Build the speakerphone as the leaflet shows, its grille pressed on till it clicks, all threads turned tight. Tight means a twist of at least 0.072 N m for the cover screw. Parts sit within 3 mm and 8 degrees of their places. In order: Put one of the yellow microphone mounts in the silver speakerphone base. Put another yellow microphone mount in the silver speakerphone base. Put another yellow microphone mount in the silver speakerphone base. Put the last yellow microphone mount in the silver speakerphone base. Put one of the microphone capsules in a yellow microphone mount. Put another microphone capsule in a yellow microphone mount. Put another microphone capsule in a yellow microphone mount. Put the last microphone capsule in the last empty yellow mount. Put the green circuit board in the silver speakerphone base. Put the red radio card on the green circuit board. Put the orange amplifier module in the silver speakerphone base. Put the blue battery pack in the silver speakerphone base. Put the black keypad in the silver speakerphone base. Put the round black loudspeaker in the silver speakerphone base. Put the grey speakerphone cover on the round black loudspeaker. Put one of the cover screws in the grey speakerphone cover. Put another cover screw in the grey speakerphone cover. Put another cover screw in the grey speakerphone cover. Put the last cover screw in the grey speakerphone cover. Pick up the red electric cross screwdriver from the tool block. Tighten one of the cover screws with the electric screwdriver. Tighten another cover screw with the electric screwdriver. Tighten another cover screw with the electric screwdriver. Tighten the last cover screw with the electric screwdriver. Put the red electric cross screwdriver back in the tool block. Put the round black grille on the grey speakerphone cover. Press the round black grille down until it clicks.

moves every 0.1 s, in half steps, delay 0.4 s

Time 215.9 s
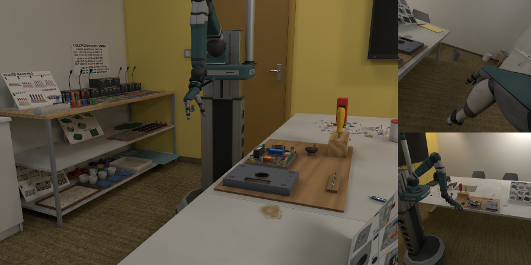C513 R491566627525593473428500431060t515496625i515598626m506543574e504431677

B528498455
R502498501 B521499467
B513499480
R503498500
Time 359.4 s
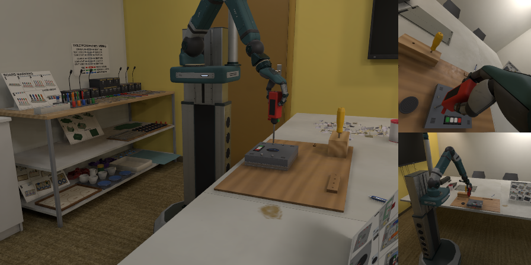C513 R577545583497600501563503422036t512521624i525571625m507573626e526420643

R496500499
hold
hold
R496498499
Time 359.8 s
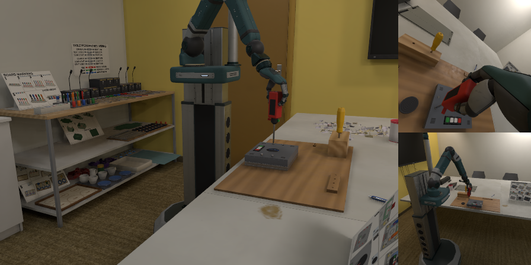C513 R577545583497600501563503422036t512521624i525571625m507573626e526420643

R496496499t509533489i497484495
R500496500499498502500
R503496502498494503500
R506496505496492505500
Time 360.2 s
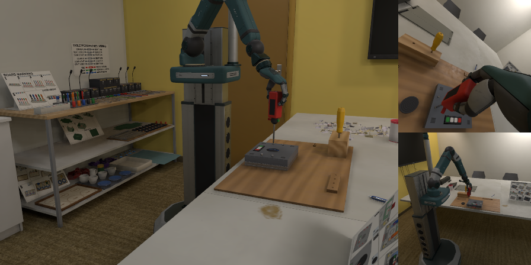C513 R577545583497600501563503422036t514521624i525571625m507572626e526420643

R506496505496490505500
R505496507496492505500
R505496507498492503500
Rt503533489m499486495
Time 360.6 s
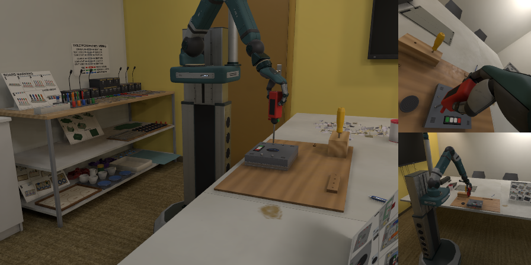C513 R577545583496600501565503424036t517521624i524571625m506571626e526420643

hold
R500496500500500500500
hold
hold
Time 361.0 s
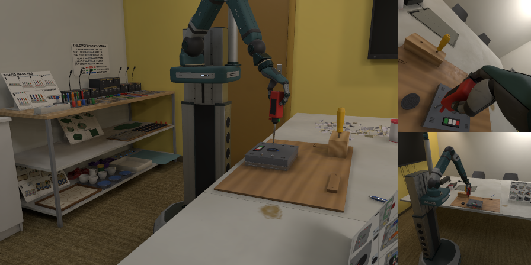C513 R579545585492600498570504429036t519520624i523572625m506571625e527420644

Rt501533489
R499494502
hold
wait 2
R500498500t501532490i499483496
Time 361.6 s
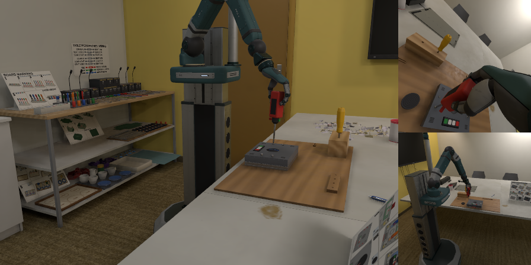C513 R579545585492600497571504429036t519520624i523572625m506571625e527420644

R498496499
R497488495
R493478487500504500500t500532489
R480476464500510497500
R468478441500516497500
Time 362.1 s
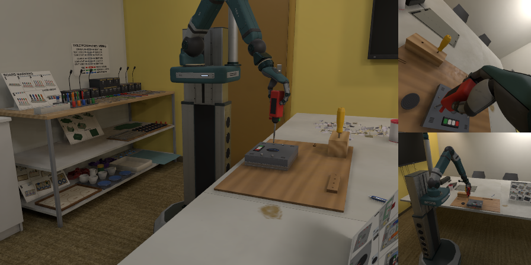C513 R579545585492600497571504429036t518520624i523572625m506571625e527420644

R457482422500520497500
R452486413501524496500
R448488411501524496500
R449492413500522497500
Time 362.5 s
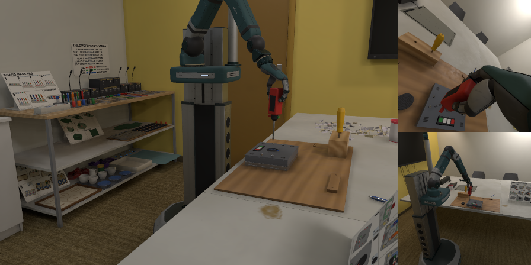C513 R576541579493600498567503426036t517521624i524572625m506571626e525419644

R452494419500520497500
R458498428500516497500
R466504443500512497500
R474510459498510499500
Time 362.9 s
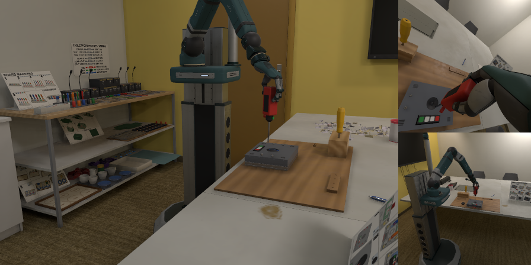C513 R566538560496600500553502415036t516521624i524572625m506571626e521421638

R485514478
R493514492
Rt501532490
R499500502
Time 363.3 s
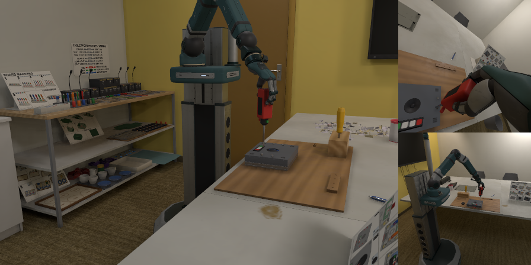C513 R558539546498600501543502410036t516521624i524572625m506571626e518426630

hold
hold
hold
hold
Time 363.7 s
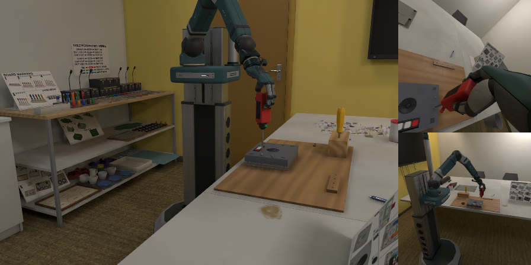C513 R557542544498600500542501409036t516521624i524572625m506571626e518429628

hold
hold
R500496500
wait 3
R499498502
R499502502
R497504500
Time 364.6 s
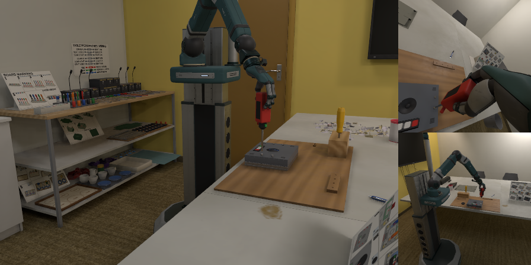C513 R557542544498600500542501409036t515521624i524572625m506572626e518428628

R498506499
R500506500
R499504502
R499502502
R499502502
hold
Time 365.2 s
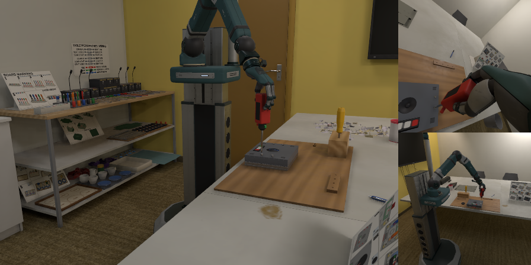C513 R557543544498600500542501409036t515521624i524572625m506572626e518429627

hold
R500504500
R500506500
R499508502
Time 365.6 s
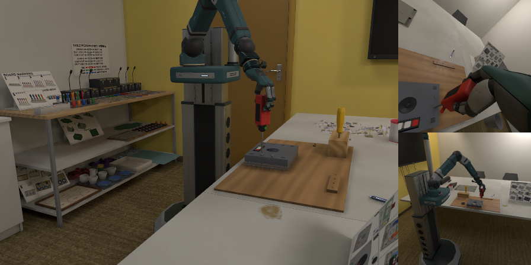C513 R557544544498600500542501409036t515521624i524571625m506572626e518430627

hold
hold
hold
hold
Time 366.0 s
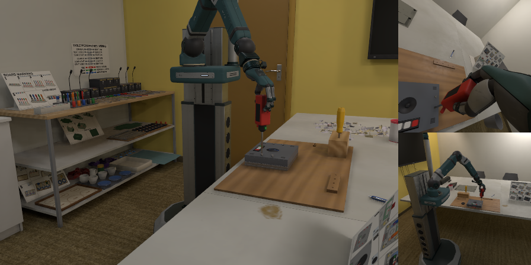C513 R557544544498600500542501409036t515521624i524571625m506572626e518430627

hold
hold
hold
hold
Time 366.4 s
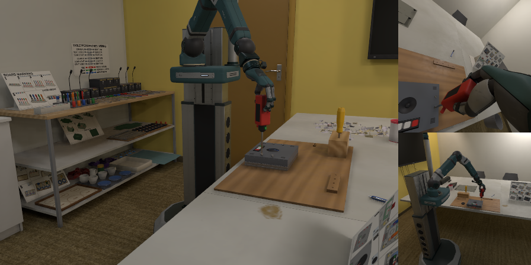C513 R557544544498600500542501409036t514521624i524571625m506572626e518430627

hold
R499508502
hold
hold
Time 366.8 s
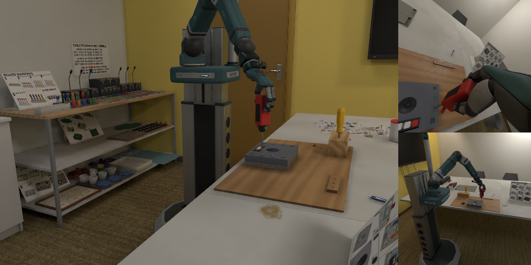C513 R557544544498600500542501409036t514521624i524571625m506572626e518430627

hold
hold
hold
R499508502
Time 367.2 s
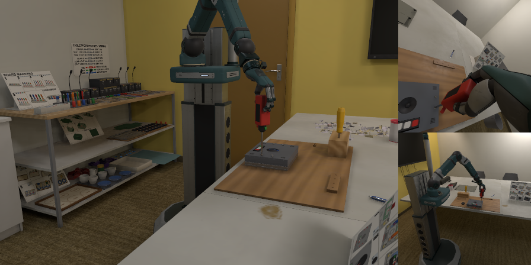C513 R557545544498600500542501409036t514521624i524571625m506572626e518430627

Rt504532489m500484494
hold
hold
R500508500
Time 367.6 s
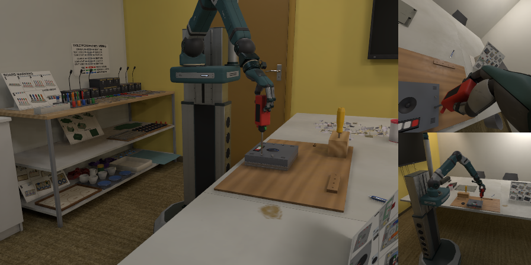C513 R557545544498600500542501409036t514521624i524571625m506572626e518430627

hold
R499508502
hold
hold
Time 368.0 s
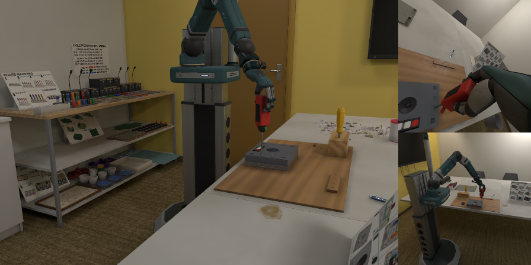C513 R557545544498600500542501409036t515521624i524571625m506572625e518430627

hold
hold
hold
hold
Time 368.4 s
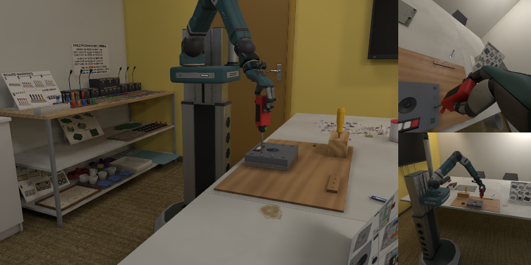C513 R557545544498600500542501409036t515521624i524571625m506572625e518430626

hold
hold
hold
hold
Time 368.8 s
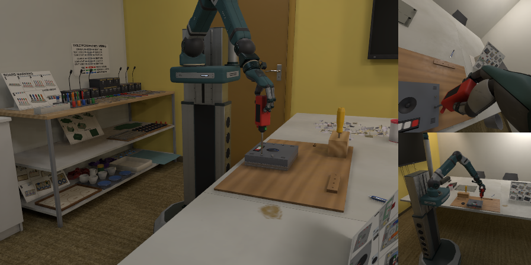C513 R557545544498600500542501409036t515521624i524571625m506572625e518430626

hold
hold
Rt504532490
hold
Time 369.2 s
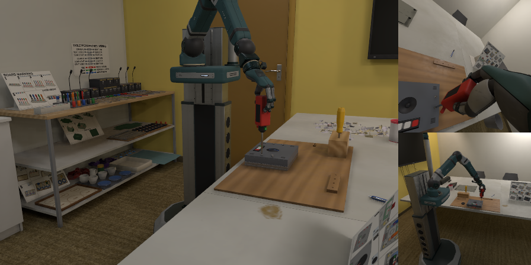C513 R557545544498600500542501409036t515521624i524571625m506572625e518430626

hold
hold
hold
hold
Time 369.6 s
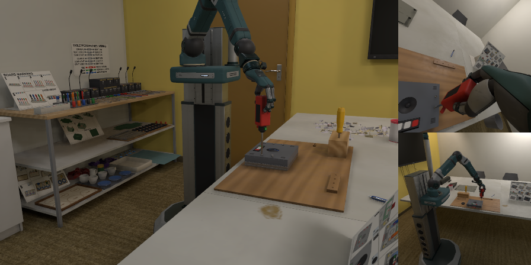C513 R557545544498600500542501409036t515521624i524571625m506571625e518430626

hold
hold
hold
hold
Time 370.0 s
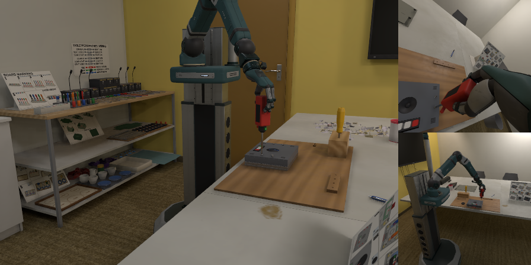C513 R557545544498600500542501409036t516521624i524571625m506571625e518430626

hold
hold
hold
hold
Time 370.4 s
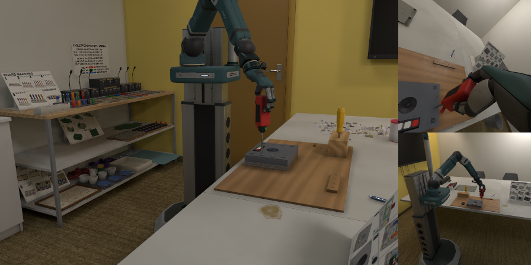C513 R557545544498600500542501409036t516521624i524571625m506571625e518430626

hold
hold
hold
hold
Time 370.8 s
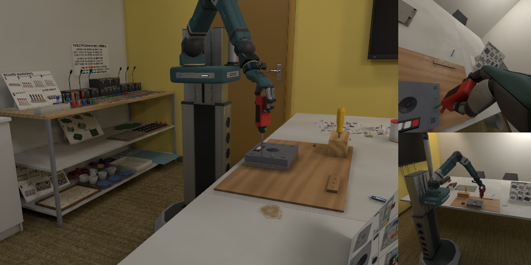C513 R557545544498600500542501409036t516521624i524571625m506571625e518430626

hold
hold
hold
R497502500t507532490
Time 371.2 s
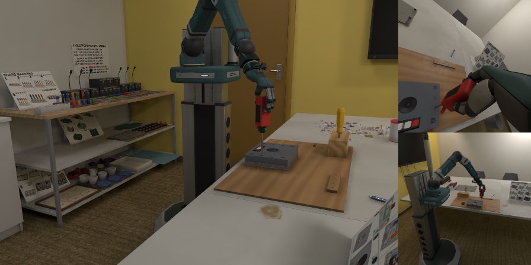C513 R557545544498600500542501409036t515521624i524571625m507572625e518430626

R497500500
hold
hold
R497498500
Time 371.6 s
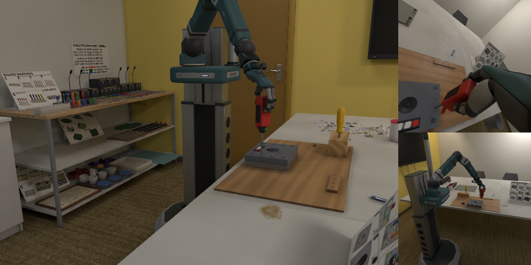C513 R557545544498600500542501409036t513521624i524571625m507572625e518430626

hold
hold
R497494498
R498492499
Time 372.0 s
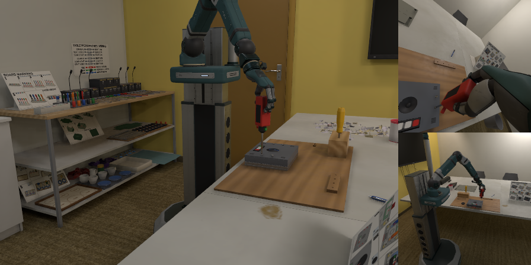C513 R557545544498600500542501409036t514521624i524571625m507572625e518430626

R500492500499498502500
R503494502499494504500
R505494504499492504500
R508494503499492504500
R506494505499492504500
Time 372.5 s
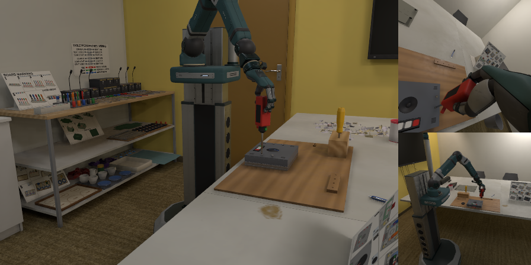C513 R557545544497600500542501409036t515521624i524571625m507572625e518430627

R506494505498492503500
R502496504498494503500
hold
hold
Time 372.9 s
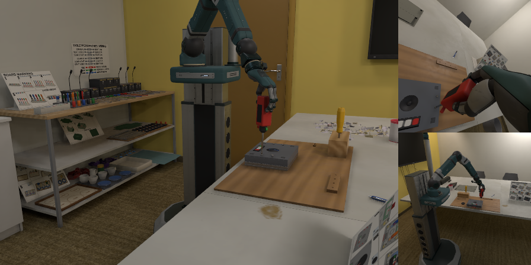C513 R559545545494600499547502412036t517520624i524571626m506571625e519430627

hold
hold
hold
hold
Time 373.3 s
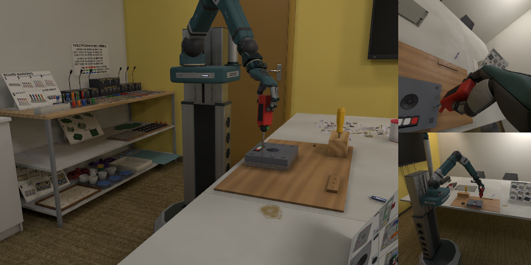C513 R559544545492600497551501414036t518520624i524571626m506571625e519430627

R499500502
Rt501533490i498483495m499486495
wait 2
R501488498501502498500
R505474494
R518468484502506497500
R527472476503508492500
R527490476502508494500
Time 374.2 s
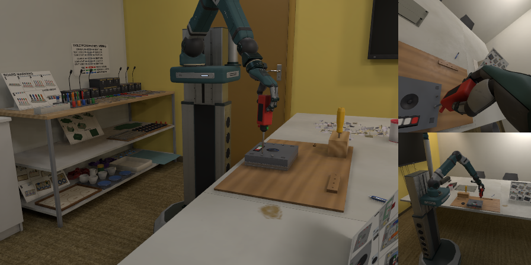C513 R559545545492600497551501414036t517520624i524571625m506571625e519430627

R519506482502506494500
R510512490
R504514498
hold
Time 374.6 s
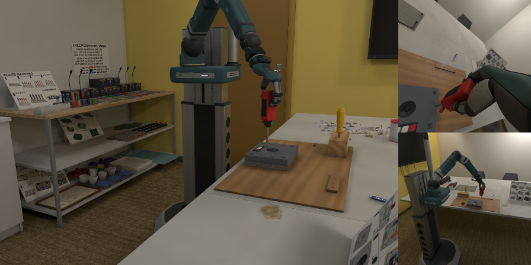C513 R563539542495600499547502412036t517520624i524571625m506571625e520430628

hold
hold
Rt501533489m500486495
hold
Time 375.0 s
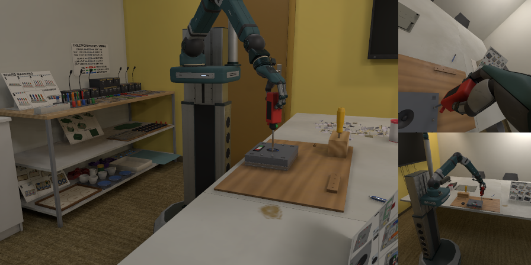C513 R566542540498600500545501411036t517520624i524571625m506571625e522433625

hold
hold
hold
R498500499
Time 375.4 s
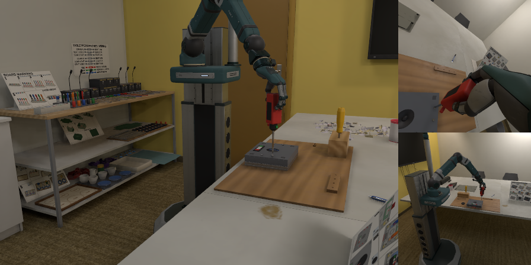C513 R566542540498600500545501411036t516520624i524571625m506571625e522433625

R497502498
R498504499
R500504500
R499502502
R499502502
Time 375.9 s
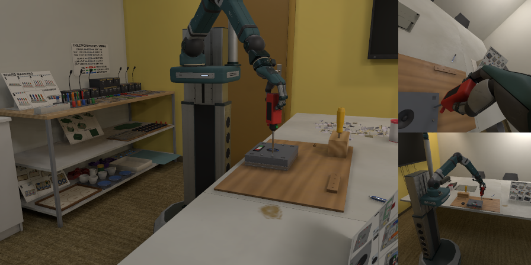C513 R566542540498600500545501411036t515520624i524571625m506571625e522433625

hold
R500500500
R500500500
hold
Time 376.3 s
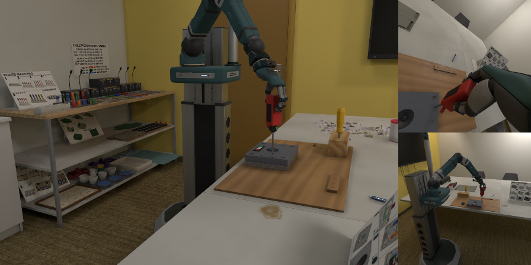C513 R566544539498600500545501411036t515520624i524571625m506571625e522434625

hold
R499504502
R499508502
hold
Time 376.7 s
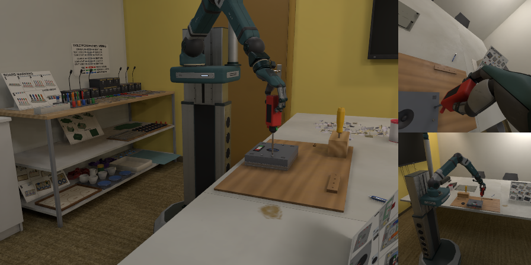C513 R566544539498600500545501411036t515520624i524571625m506571625e522434624

R498508499
hold
R499508502
hold
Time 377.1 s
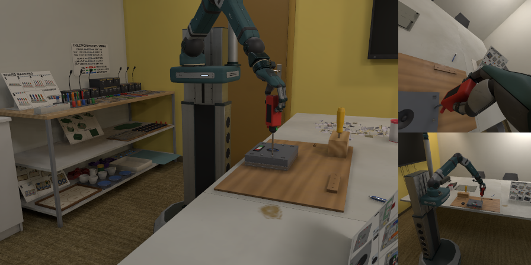C513 R566544539498600500545501411036t515520624i524571625m506571625e522434624

hold
hold
Rt504532490
R499508502
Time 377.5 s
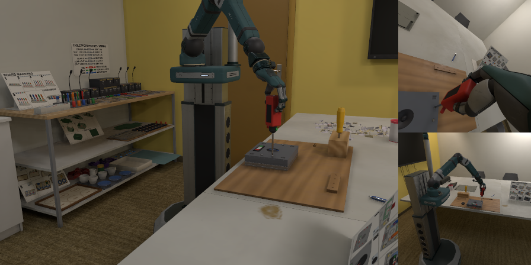C513 R566544539498600500545501411036t514520624i524571625m507571625e522435624

hold
hold
hold
hold
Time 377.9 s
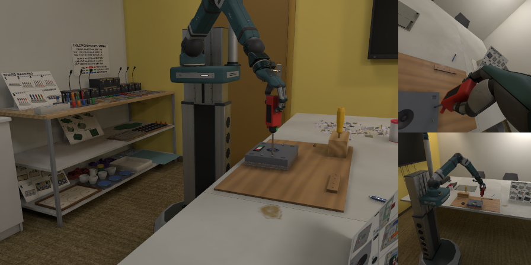C513 R566544539498600500545501411036t515520624i524571625m507571625e522435624

R499510502
hold
R499510502t505533490
hold
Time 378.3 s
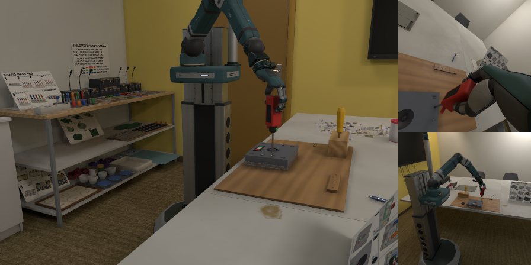C513 R566545539498600500545501411036t515520624i524571625m507571625e522435624

hold
R498512499
hold
R499512502
